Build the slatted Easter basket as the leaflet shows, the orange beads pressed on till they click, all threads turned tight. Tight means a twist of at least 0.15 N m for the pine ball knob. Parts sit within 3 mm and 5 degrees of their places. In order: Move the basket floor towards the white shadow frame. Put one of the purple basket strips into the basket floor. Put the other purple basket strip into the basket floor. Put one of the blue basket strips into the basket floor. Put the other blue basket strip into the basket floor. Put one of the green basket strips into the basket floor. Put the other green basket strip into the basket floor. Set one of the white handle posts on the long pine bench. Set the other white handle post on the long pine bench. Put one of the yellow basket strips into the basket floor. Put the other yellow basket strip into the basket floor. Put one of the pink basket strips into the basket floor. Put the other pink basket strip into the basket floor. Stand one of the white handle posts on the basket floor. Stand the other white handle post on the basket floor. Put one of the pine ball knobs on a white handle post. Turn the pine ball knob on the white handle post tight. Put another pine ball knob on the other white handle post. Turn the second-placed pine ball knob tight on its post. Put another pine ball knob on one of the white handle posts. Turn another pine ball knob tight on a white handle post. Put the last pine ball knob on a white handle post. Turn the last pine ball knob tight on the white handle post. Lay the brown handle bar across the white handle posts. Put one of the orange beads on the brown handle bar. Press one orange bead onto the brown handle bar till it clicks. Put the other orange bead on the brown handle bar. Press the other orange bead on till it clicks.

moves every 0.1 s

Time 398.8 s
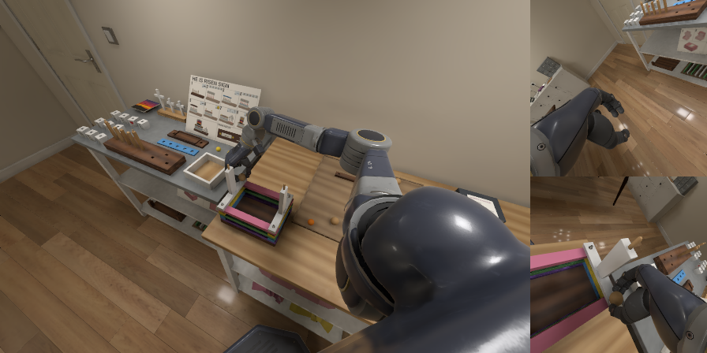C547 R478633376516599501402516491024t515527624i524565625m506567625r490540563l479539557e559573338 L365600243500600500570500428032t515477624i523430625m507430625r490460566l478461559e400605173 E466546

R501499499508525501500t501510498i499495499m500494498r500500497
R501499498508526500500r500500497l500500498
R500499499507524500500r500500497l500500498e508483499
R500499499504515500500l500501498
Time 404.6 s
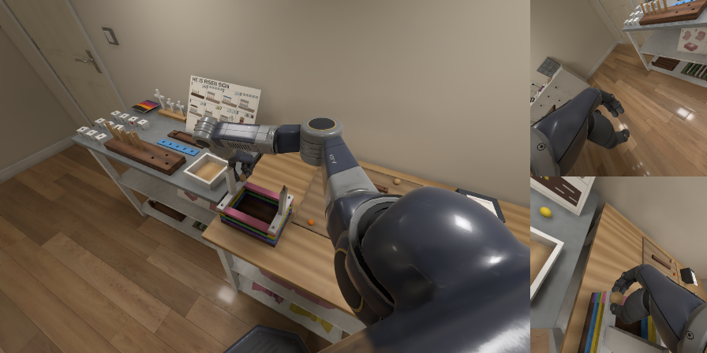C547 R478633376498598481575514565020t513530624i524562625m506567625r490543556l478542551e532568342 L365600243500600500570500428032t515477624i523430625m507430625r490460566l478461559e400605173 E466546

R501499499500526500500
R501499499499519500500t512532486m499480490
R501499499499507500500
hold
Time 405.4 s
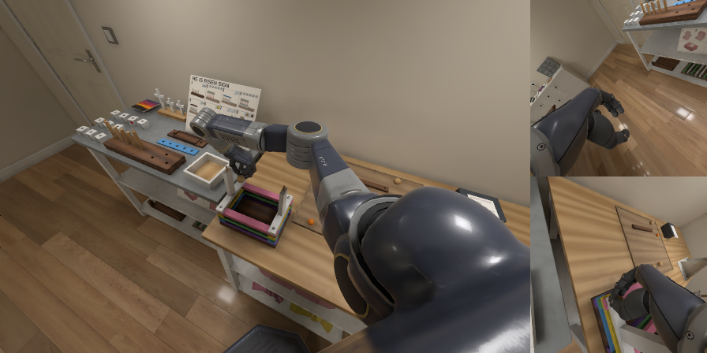C547 R478632376488598484597514517000t524547618i522556623m506555619r490543556l478542551e524570341 L365600243500600500570500428032t515477624i523430625m507430625r490460566l478461559e400605173 E466546

Rt496521490i499491497m499484494
R501499498500501500500t495514493i499489496m500497501
Rt495510495i499490496m500500502
R500500499500500500500t496505498i499492497m500502502r500500501l500500501
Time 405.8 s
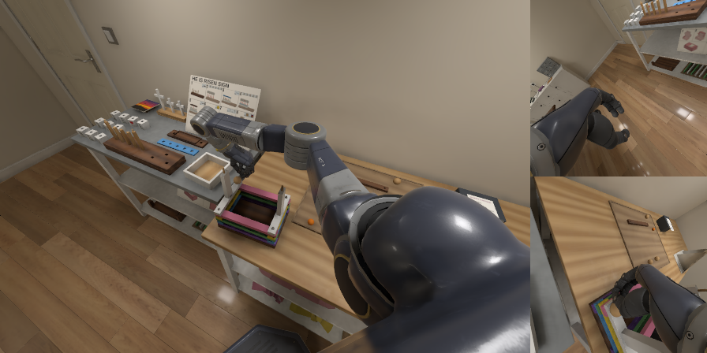C547 R478632376488598484598514514000t521550618i523558624m506550619r490543556l478542551e523570341 L365600243500600500570500428032t515477624i523430625m507430625r490460566l478461559e400605173 E466546

Rt496500500i499495498m500505503
Rr500500502l500500502
Rt497504499i499492498m500499501r500500501l501500501
Rt497497502i500496500m500501502r499501498l500501498
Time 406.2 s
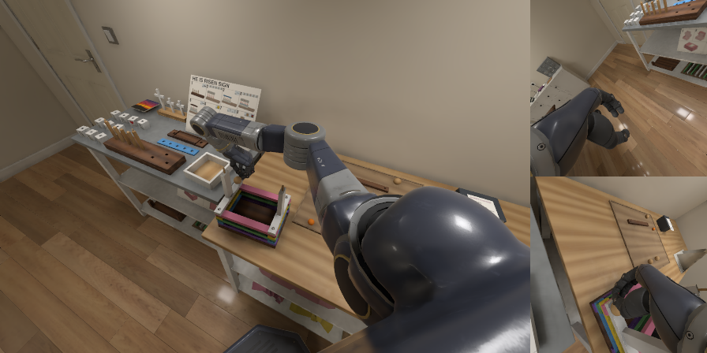C547 R477632376488598484598514514000t519547619i523557624m506553622r490543558l478542552e523570340 L365600243500600500570500428032t515477624i523430625m507430625r490460566l478461559e400605173 E466546

Rt496489505i501504502m501505504r500499502l501499502
Rt496493504i501499501r500497509l501497508
Rt497495504i501498501m500504502
Rt498498502i500496500r500499506l500499505
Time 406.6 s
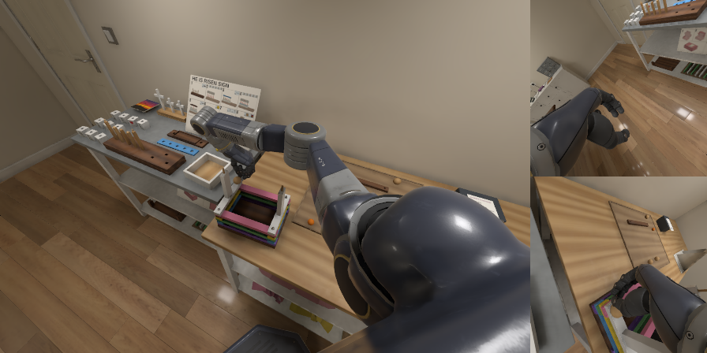C547 R478632377488598484598514514000t517543623i524556625m506559626r490540565l479539559e522570340 L365600243500600500570500428032t515477624i523430625m507430625r490460566l478461559e400605173 E466546

Rt498500502i500495500m500501500
R500500498t498487501i500506500m500503500
R500497498t498475500i500514500m500511500
R500493498t498470499i500515500m500513500e499494500
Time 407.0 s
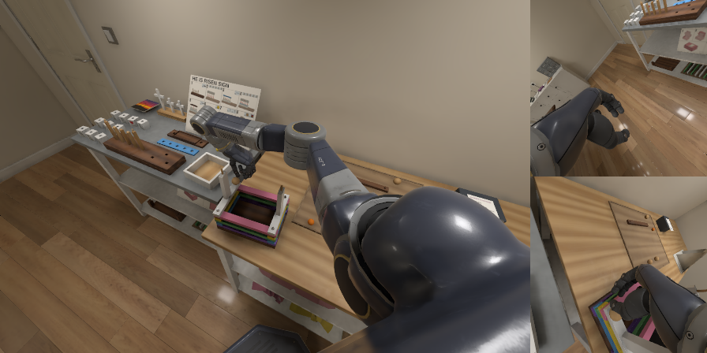C547 R477631376488598484598514514020t516530624i524564626m506566626r490540566l479539559e523570340 L365600243500600500570500428032t515477624i523430625m507430625r490460566l478461559e400605173 E466546

R500488499t498473498i500512500e500490500
R501486499t499489500
R502487500t500503501
R502491500t500508502
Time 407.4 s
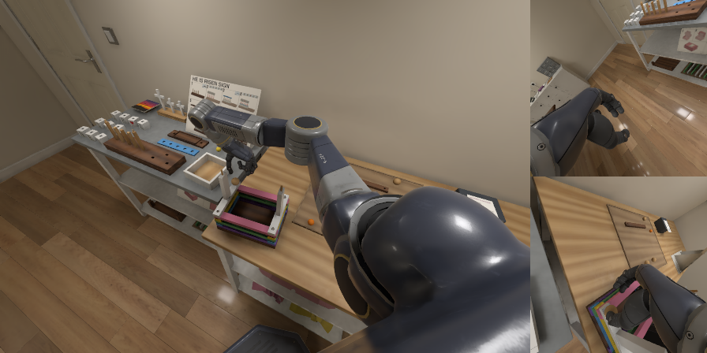C547 R478626377488598484598514514042t515515624i524572626m506573626r490540566l479539559e523567341 L365600243500600500570500428032t515477624i523430625m507430625r490460566l478461559e400605173 E466546

Rt500507501
R501499499
hold
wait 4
R500499499500494500500
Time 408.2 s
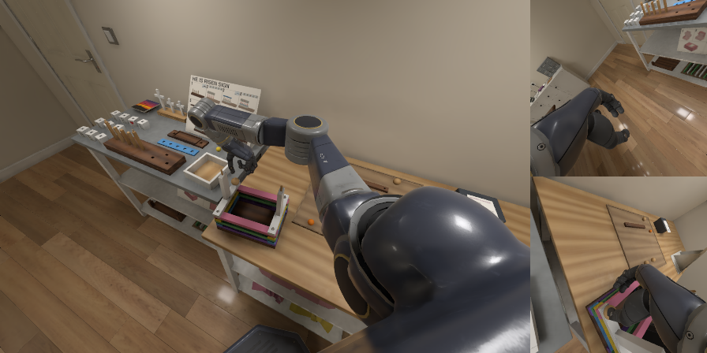C547 R478626376488598484598514514038t515520625i524572626m506573626r490540566l479539559e523566341 L365600243500600500570500428032t515477624i523430625m507430625r490460566l478461559e400605173 E466546

R500499499500486500500
R500499498501476500500
R499500498501467501500
R498500497500462501500e520492502
